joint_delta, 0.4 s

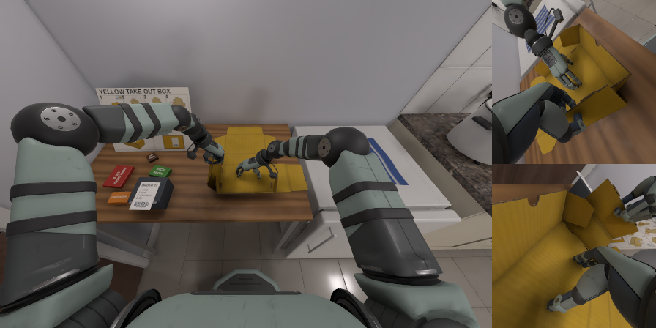R joints 105 -1 10 68 -33 -26 -63, 548 -14 14, -1 4 -100, 11 99 4, 81, tips 14 -9 103, 17 86 105, 3 89 106, -11 90 102. L joints 120 20 41 83 31 -34 -91, 540 130 112, -7 29 -95, -25 92 30, 0, tips 13 -28 91, 17 -40 89, 5 -38 53, -9 -36 47. Torso joints 757. Base. Head 0 52. Camera 127 -3 634, 62 0 -78, 0 -100 0

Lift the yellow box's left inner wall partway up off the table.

R489496495492511492504487t501503500i500503499m500486502r500500500 L481680492538398494414500t501500500i500499500m500500500r500500500 T499 B500500500 E500499
